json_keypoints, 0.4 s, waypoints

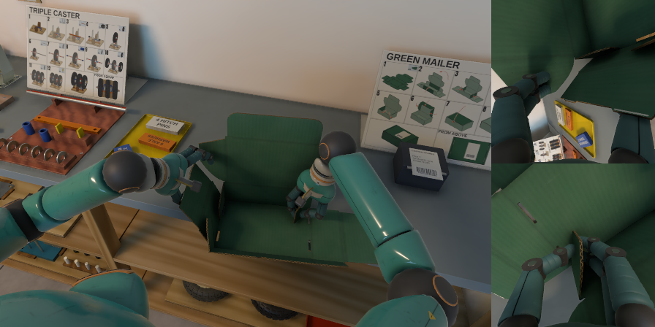R 549 -210 893, 4 18 -98, 35 92 18, 0, tips 0 -3 141, 12 10 147, -12 8 145. L 502 39 994, 71 -24 -66, -64 17 -75, 69, tips 0 44 145, 12 -42 146, -12 -42 147. Base. Camera 3 -207 1551, 71 19 -68, 28 -96 2
{"right": {"points": [544.4, -232.0, 1011.0, 545.5, -219.7, 891.2, 552.6, -201.3, 894.8], "thumb": [0.0, -3.3, 141.3], "index": [11.5, 10.5, 146.8], "middle": [-11.5, 8.4, 145.2]}, "left": {"points": [416.7, 67.3, 1074.0, 473.2, 46.5, 961.0, 530.5, 31.4, 1027.7], "thumb": [0.0, 44.0, 145.4], "index": [11.5, -42.3, 146.5], "middle": [-11.5, -42.4, 146.5]}, "base": [0.0, 0.0, 0.000]}

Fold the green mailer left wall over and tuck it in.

{"right": {"points": [544.7, -230.1, 994.7, 542.3, -218.7, 874.9, 549.4, -200.3, 878.1], "thumb": [0.0, 19.7, 127.3], "index": [11.5, -15.8, 133.1], "middle": [-11.5, -15.5, 134.0]}, "left": {"points": [426.4, 58.1, 1090.0, 482.7, 34.1, 977.6, 541.1, 24.4, 1044.2], "thumb": [0.0, 43.6, 145.4], "index": [11.5, -42.7, 146.5], "middle": [-11.5, -42.8, 146.6]}, "base": [0.1, 0.0, 0.000]}
